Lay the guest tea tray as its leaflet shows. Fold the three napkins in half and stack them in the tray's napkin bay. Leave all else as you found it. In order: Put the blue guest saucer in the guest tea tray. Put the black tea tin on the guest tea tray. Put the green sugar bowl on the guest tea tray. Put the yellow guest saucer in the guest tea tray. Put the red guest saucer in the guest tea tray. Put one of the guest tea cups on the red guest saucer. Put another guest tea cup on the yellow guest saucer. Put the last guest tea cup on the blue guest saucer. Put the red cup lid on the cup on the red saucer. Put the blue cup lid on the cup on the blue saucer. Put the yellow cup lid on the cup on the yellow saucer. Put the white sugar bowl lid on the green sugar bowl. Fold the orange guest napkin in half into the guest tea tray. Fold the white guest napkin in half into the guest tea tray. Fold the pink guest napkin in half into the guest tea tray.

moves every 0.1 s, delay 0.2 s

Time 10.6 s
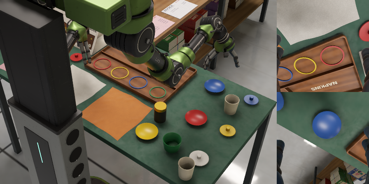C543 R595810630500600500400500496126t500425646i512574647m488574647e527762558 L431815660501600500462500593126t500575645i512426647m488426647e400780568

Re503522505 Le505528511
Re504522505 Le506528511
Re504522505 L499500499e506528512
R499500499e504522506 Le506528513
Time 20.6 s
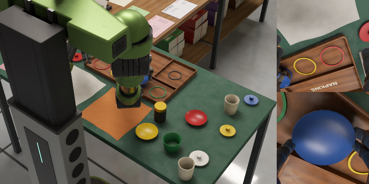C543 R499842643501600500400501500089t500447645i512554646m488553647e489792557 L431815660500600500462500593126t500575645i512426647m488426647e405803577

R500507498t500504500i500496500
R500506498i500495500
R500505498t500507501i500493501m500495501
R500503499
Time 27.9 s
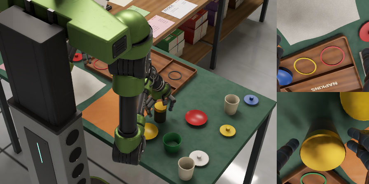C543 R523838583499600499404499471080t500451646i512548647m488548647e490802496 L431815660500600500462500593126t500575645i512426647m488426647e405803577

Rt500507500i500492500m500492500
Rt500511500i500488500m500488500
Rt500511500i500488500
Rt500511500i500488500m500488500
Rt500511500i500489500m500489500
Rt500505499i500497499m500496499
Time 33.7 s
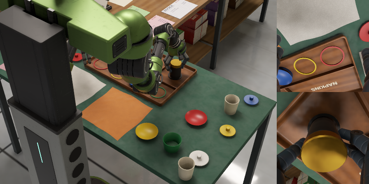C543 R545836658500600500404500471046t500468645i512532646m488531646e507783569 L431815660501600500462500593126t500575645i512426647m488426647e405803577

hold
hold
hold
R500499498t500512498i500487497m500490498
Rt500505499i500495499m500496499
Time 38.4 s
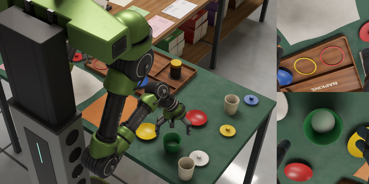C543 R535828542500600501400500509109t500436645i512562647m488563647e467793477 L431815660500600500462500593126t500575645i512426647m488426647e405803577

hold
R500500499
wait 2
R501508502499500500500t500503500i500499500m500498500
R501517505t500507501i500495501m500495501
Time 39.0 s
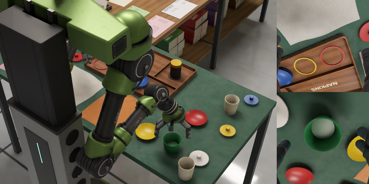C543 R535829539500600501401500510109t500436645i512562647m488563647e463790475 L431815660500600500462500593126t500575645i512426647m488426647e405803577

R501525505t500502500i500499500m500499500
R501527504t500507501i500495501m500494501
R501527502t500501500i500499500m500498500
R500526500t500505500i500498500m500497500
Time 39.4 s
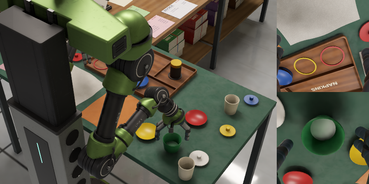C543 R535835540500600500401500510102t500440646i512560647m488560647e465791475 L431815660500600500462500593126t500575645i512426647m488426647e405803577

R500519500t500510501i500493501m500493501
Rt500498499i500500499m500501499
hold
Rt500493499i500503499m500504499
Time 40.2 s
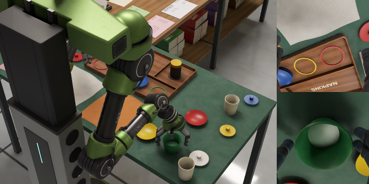C543 R535843541500600500401500510099t500441645i512558647m488558647e465791475 L431815660500600500462500593126t500575645i512426647m488426647e405803577

Rt500512500m500488500
Rt500512500i500488500m500488500
Rt500505500i500490500m500495500
Rt500505500i500495500m500495500
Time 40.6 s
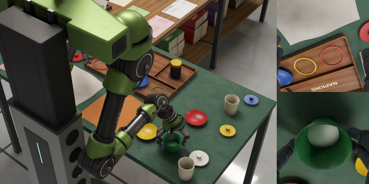C543 R535843541500600500401500510077t500453645i512547647m488547647e465791474 L431815660500600500462500593126t500575645i512426647m488426647e405803577

Rt500501500i500500499m500499500
Rt500506500i500497500m500496500
Rt500511499i500493500m500492500
Rt500515498i500489499m500489499
hold
Rt500514498i500488499m500488499
hold
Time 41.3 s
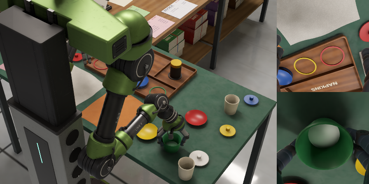C543 R535843541500600500401500510066t500459645i512542647m488542647e465791474 L431815660500600500462500593126t500575645i512426647m488426647e405803577

hold
R500491500
R500481500
R500467503
R499460508
R497464523
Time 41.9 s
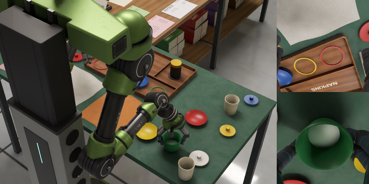C543 R535839541500600500401500510065t500459645i512542647m488542647e465791475 L431815660500600500462500593126t500575645i512426647m488426647e405803577

R495473538500499500500
R493485551
R492493557500498501500
R491498559500498501500
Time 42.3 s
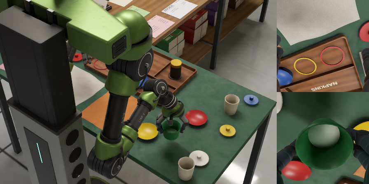C543 R534829549501600500400501510065t500459645i512542647m488542647e472794477 L431815660500600500462500593126t500575645i512426647m488426647e405803577

R491499560500497501500
R491499560
R491499560500498500500
R491499559500498500500
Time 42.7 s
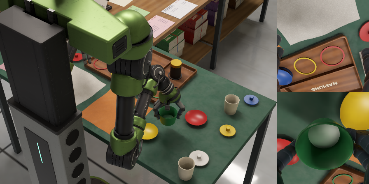C543 R531828568500600500400500507065t500459645i512542647m488542647e486801491 L431815660500600500462500593126t500575645i512426647m488426647e405803577

R492499559500498500500
R492498559501498500500
R492498559501498501500
R491499559501497501500
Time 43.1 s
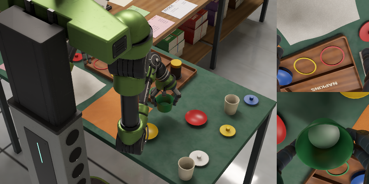C543 R528828588500600499400500505065t500459645i512542647m488542647e493803509 L431815660500600500462500593126t500575645i512426647m488426647e405803577

R491499559
R491499559501497500500
R492501557
R494509547
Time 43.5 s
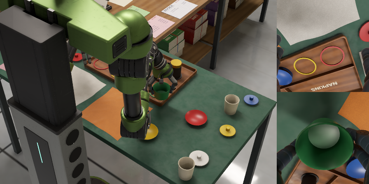C543 R525828608500600499400500502065t500459645i512542647m488542647e496802526 L431815660500600500462500593126t500575645i512426647m488426647e405803577

R495518535501499500500
R497522521
R498520511
R499513504
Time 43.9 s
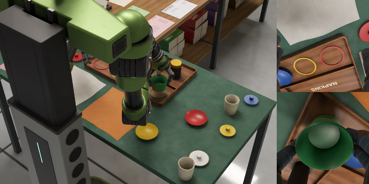C543 R523832623500600499400500501065t500459645i512542647m488542647e497799540 L431815660500600500462500593126t500575645i512426647m488426647e405803577

hold
hold
hold
hold
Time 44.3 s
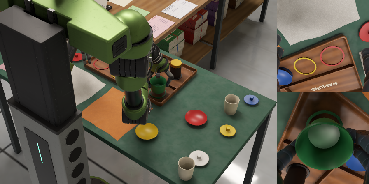C543 R523836625500600500400500500065t500459645i512542647m488542647e497799542 L431815660500600500462500593126t500575645i512426647m488426647e405803577

R500500499
R500502499
R500505498
R500506498
R499506498
R499506499
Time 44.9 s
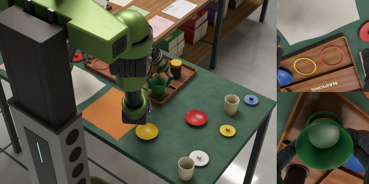C543 R523837625500600500400500500065t500459645i512542647m488542647e497799541 L431815660500600500462500593126t500575645i512426647m488426647e405803577

R499507499
R500507499
R500507499
R500506499
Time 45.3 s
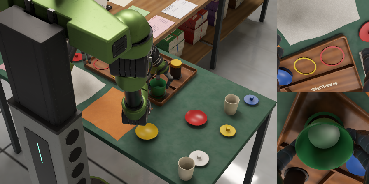C543 R523840625500600500400500500065t500459645i512542647m488542647e496799541 L431815660500600500462500593126t500575645i512426647m488426647e405803577

R500506499
R500504499
R500499499
hold
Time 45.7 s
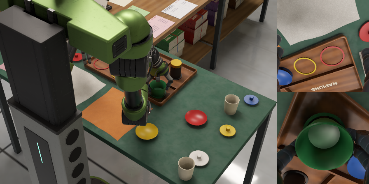C543 R523842625500600500400500500065t500459645i512542647m488542647e496799540 L431815660500600500462500593126t500575645i512426647m488426647e405803577

hold
hold
hold
hold
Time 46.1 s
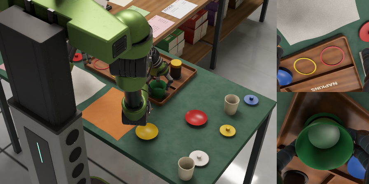C543 R523841625500600500400500500065t500459645i512542647m488542647e496799540 L431815660500600500462500593126t500575645i512426647m488426647e405803577

Rt500512499i500489499m500489499
Rt500505500i500495500m500495500
Rt500499500i500501500m500501500
Rt500498500i500502500m500502500
Rt500497500i500503500m500503500
Rt500497500i500504500m500504500
Rt500490500i500509500m500509500
Rt500490500
hold
Ri500503500
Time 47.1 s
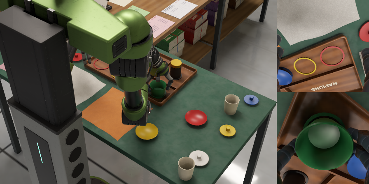C543 R523841625500600500400500500075t500454645i512547647m488547647e496799540 L431815660500600500462500593126t500575645i512426647m488426647e405803577

hold
R500491499t500498500i500503500m500502500
R500479499i500502500
R500468499t500497500i500503500m500504500
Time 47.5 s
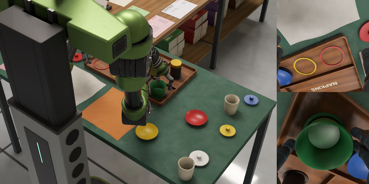C543 R523841625500600500400500500089t500446645i512553647m488552647e496799540 L431815660500600500462500593126t500575645i512426647m488426647e405803577

R500463499t500498500i500501500m500502500
R500462499t500496500i500504500m500504500
R500462499
R500470499500499500500
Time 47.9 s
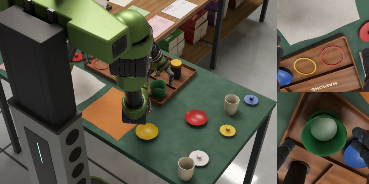C543 R523832625500600500400500500094t500444645i512555647m488555647e497798542 L431815660500600500462500593126t500575645i512426647m488426647e405803577

hold
hold
R500498499
hold
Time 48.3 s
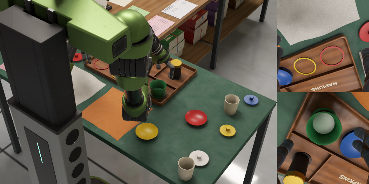C543 R523823625500600500400500499100t500441645i512558647m488558647e497798544 L431815660500600500462500593126t500575645i512426647m488426647e405803577

hold
B501502500
B505511500
B510526500
B515540500
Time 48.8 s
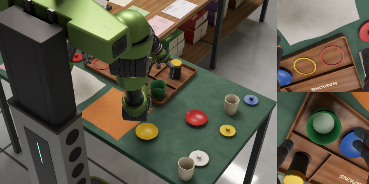C543 R523823626500600500400500499100t500441645i512558647m488558647e497797545 L431815660500600500462500593126t500575645i512426647m488426647e405803577

B518546500
B517543500
B513532500
B506515500
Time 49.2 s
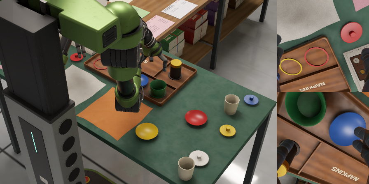C543 R513823641500600500400500499100t500441645i512558647m488558647e489797558 L421816675501600500462500593126t500575645i512426647m488426647e397803590

hold
hold
hold
hold
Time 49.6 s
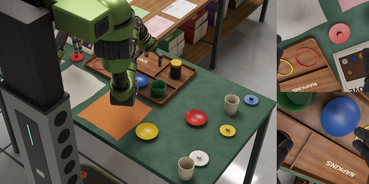C543 R510823646500600500400500499100t500441645i512558647m488558647e484798565 L419815680501600500462500593126t500575645i512426647m488426647e392803597

hold
hold
hold
hold
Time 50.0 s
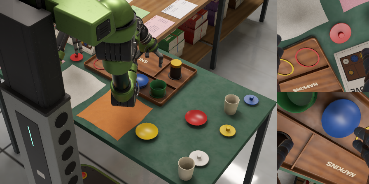C543 R510823646500600500400500499100t500441645i512558647m488558647e485797565 L418816681500600500462500593126t500575645i512426647m488426647e392803597

R500499497
hold
hold
hold
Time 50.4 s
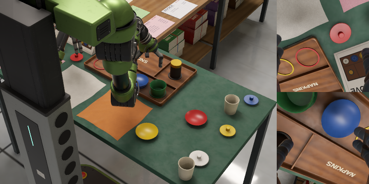C543 R510823645500600500400500499100t500441645i512558647m488558647e484797565 L419815680500600500462500593126t500575645i512426647m488426647e392803597

R500499491500501500500t500499500m500501500 L496499502500498500500t500499500i500501500m500501500
R501498481500502500500t500498500i500502500m500502500 L493499504500497500500t500497500i500503500m500503500
R502497467500503500500 L488499508500494500500t500492503i500506502m500506502
R503497458500504500500t500497500i500504500m500504500 L484499511500492500500t500497500i500503500m500503500
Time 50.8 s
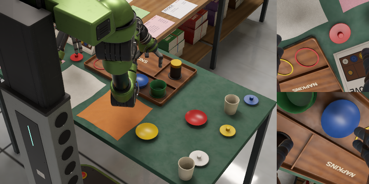C543 R510823645500600500400500500100t500441645i512558647m488558647e484798565 L418815681500600500461500592126t500575646i512427647m488427647e392803597

R503496450500505500500m500503500 L480499514500490500500t500494502i500505502m500505502
R503497445500506500500t500496500i500504500m500504500 L479500516500489500500t500485503i500512503m500512503
R501498442500507500500 L478500517500489501500t500498499i500503499m500503499
R501499441500507500500t500497500i500503500m500503500 L477500517501489501500t500496501i500503501m500503501
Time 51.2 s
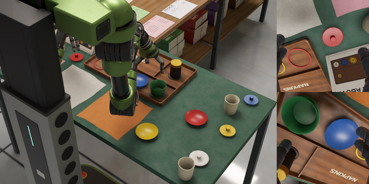C543 R511822631500600500400500505106t500438646i512562647m488561647e484801555 L413815685501600500453501588119t500568647i512432648m488432648e393803600

R499501442499507500500 L477499517501489501500t500507496i500495497m500495497
R498503442499507500500t500498500i500503500m500503500 L477500517501489500500t500501498i500500498m500500498
R497505442499507500500t500498500 L477499517500489500500t500501498i500500498m500500498
R497506442499507500500t500497500i500503500m500503500 L477500517500488500500t500497499i500503499m500503499
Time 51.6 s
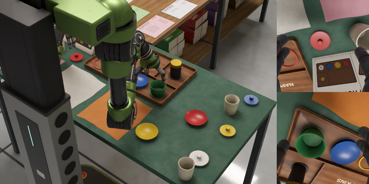C543 R512822612500600501401500512113t500434645i512565647m488564647e482803539 L405816691500600500442500582112t500565647i512435648m488435648e395803604

R496507442500507500500 L477500518500488501500t500496500i500504500m500504500
R496507442500507500500t500497500i500502500m500503500 L478501518500489501500t500496500i500505500m500505500
R496508442500507500500 L480502519500489501500t500496500i500505500m500505500
R496508442499507500500t500498500i500502500m500502500 L482503520501489500500t500491501i500506501m500506501
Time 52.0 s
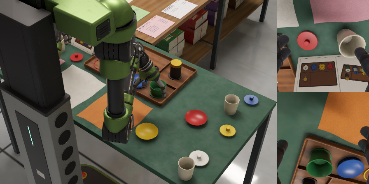C543 R511824594500600501402500520120t500431645i512568647m488568647e479803522 L398816697501600500432501573106t500562646i512439647m488439647e395803609

R495509442499507500500 L484504522501488500500t500497500i500503500m500503500
R495511444499508500500t500499500 L486505523501488500500t500494501i500505501m500505501
R495515450500509500500 L488506522500489500500t500485500i500513500m500513500
R496517458500509500500 L490506519500491501500t500498500i500501500m500501500
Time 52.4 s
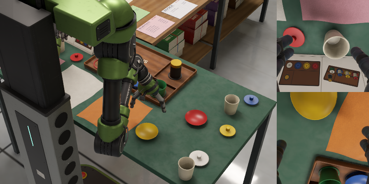C543 R510827575500600500404500528124t500429645i512570647m488570647e474798502 L392817704501600500423500564095t500556646i512444647m488444647e395802616

R497516469500507500500 L493505515500493500500t500493500i500505500m500505500
R498512478500505500500 L495503511501495500500t500508499i500494499m500494499
R498508487500503500500
R499504493
